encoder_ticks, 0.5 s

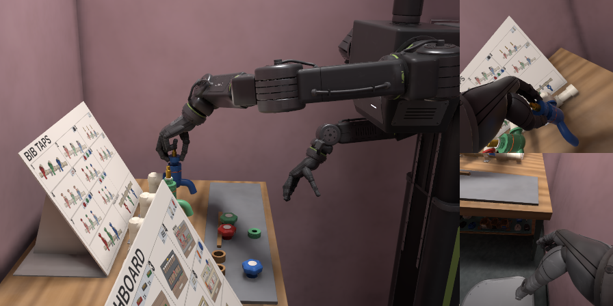R joints -54 2 10 136 24 -55 30, 207 -198 -25, -3 54 -84, 84 -44 -31, 81, tips 13 -10 103, 18 89 104, 3 90 105, -11 90 102, -24 88 86. L joints 84 2 -101 73 51 -68 80, 586 -89 143, -1 1 -100, -100 7 1, 23, tips 11 -19 104, 20 -56 106, 5 -55 105, -9 -34 52, -17 -33 47. Torso joints 759. Camera 573 1099 570, -11 -94 -33, -99 10 3
1434,2074,2161,3593,2323,1424,2392,81,13,-10,103,18,89,104,3,90,105,-11,90,102,-24,88,86,3008,2070,901,2883,2624,1280,2953,23,11,-19,104,20,-56,106,5,-55,105,-9,-34,52,-17,-33,47,759

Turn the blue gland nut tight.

1433,2074,2160,3593,2322,1426,2392,81,13,-10,103,18,89,104,3,90,105,-11,90,102,-24,88,86,2948,2138,1018,2751,3118,1497,1799,8,14,-38,99,19,-43,102,4,-47,102,-8,-35,48,-18,-34,44,759
